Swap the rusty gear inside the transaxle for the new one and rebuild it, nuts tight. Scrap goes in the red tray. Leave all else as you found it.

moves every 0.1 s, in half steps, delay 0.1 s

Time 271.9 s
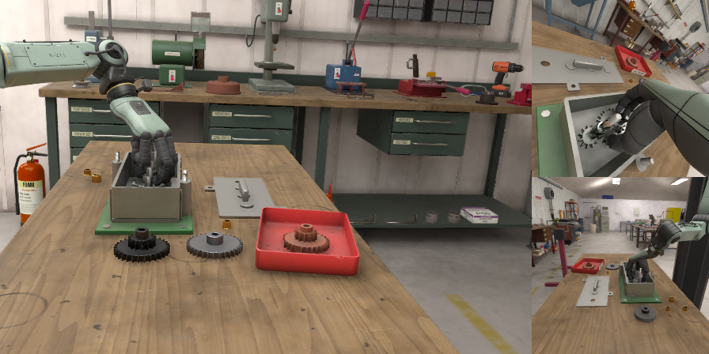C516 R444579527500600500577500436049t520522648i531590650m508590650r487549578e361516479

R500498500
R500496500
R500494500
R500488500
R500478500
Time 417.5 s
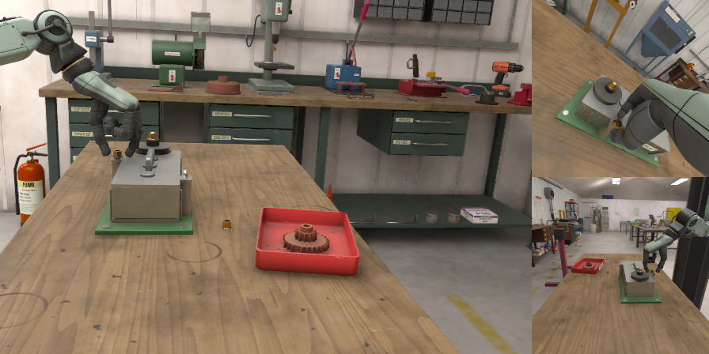C516 R427567526500600499599500513015t520533648i520580650m508553584r487549577e340520455

R499500498502448499500
R502500499502450499500m500500503
R502500499502450499500
R500500500500448500500m500500502
R500500500500448500500
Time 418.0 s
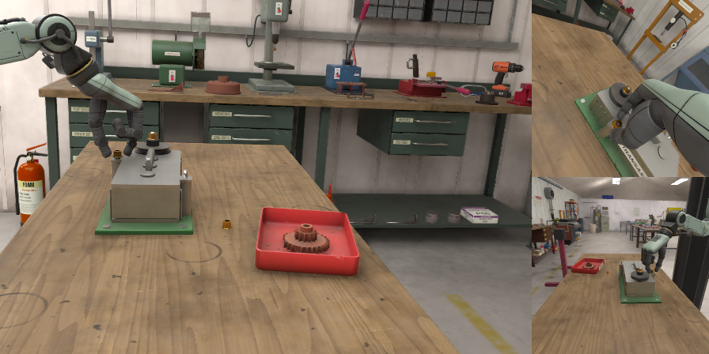C516 R427566526500600500580500560013t520534648i521579650m508552589r487549579e337520454

R500500500500446500500
R501500498500444500500
R501500498501440502500
R500500500501436502500
R500500500498430501500
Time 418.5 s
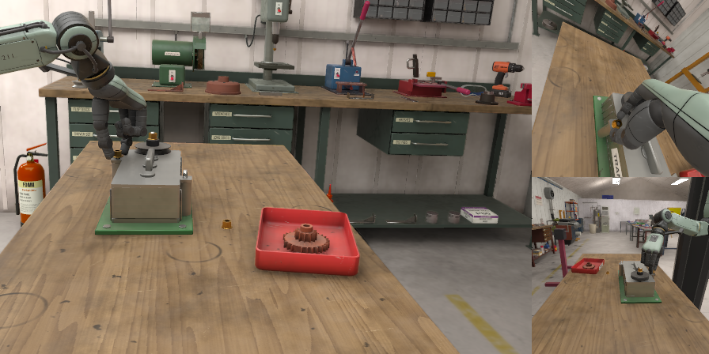C516 R427566526500600500539500592013t520534648i521579650m508553589r487549579e343520458

R500500500498424501500
R502500499499418502500
R502500499499414502500
R500500500498410501500
R500500500498414501500
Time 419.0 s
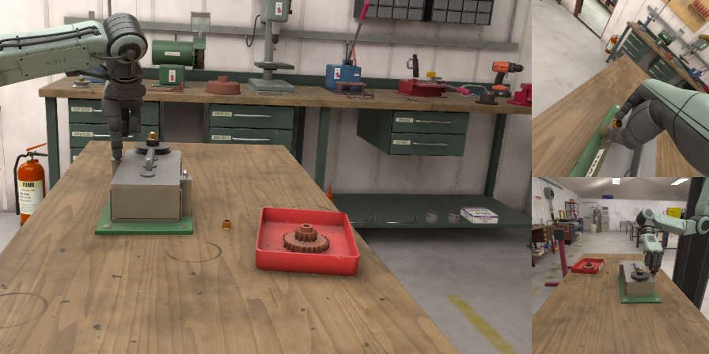C516 R427566526501600500467500594013t520534648i521579650m508553589r487549579e363517466

R500500500499448502500
R498498501499482502500
hold
hold
R500502500500502500500i500498500
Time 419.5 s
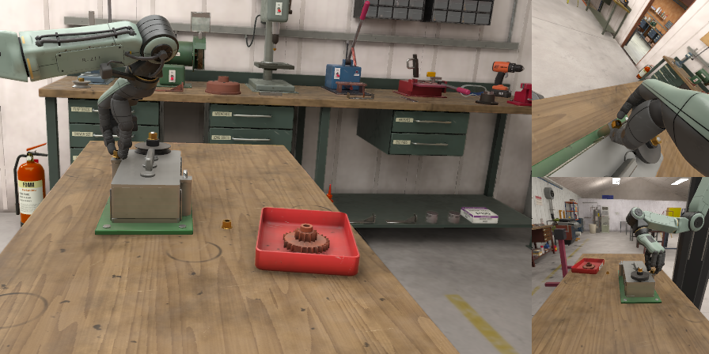C516 R427566526500600500432500573013t520534648i521579650m508553589r487549579e373514472

R502502499500504500500t499504500i500495500
R500502500498506501500t499508500
R500500500500508500500t500504500i501495500
R498500501500512500500t500504500i500495500
R498500499500520500500t501500500i500499500
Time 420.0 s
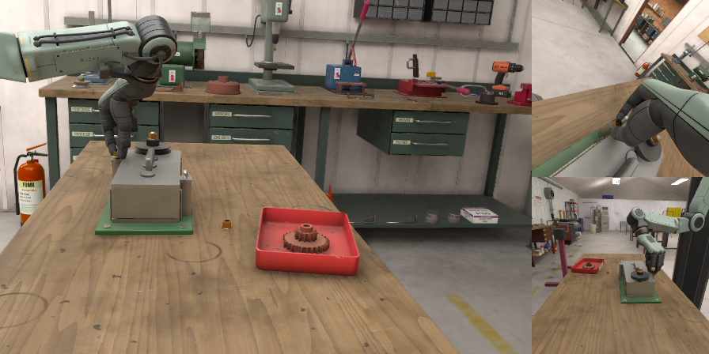C516 R427567526500600500435500576005t519539649i521574650m508553589r487549579e373514471

R500500500500546500500t501505498i501495498m500500499r500500499
R500500500500576500500t502510497i502491497m500500496r500500496
R498500499500586500500t502512496i502489496
R498498499501586498500t501511497m500500496r500500496
R498498501501582498500m500500496r500500497
